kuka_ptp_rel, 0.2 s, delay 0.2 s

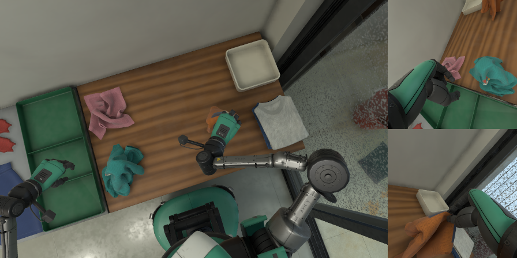R joints 144 42 -131 131 55 -104 126, 494 -248 236, 33 -36 -87, 60 -64 49, 0, tips 14 39 125, 20 52 126, 3 51 126, -12 47 121, -28 49 109. L joints 87 85 -59 106 109 -74 -24, 475 335 250, 0 -1 -100, -70 72 0, 14, tips 15 -26 124, 15 -67 126, 7 -44 75, -10 -40 66, -22 -40 59. Torso joints 205. Base. Camera 341 -74 1164, 16 -5 -99, -32 -95 0

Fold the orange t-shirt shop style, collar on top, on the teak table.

R: PTP_REL {A1 0.10, A2 0.15, A3 -0.07, A4 0.12, A5 -0.05, A6 0.02, A7 -0.01}
L: PTP_REL {A1 0.04, A2 0.03, A3 0.04, A4 0.15, A5 -0.04, A6 -0.02, A7 0.13}
L: GRIP(14.6)
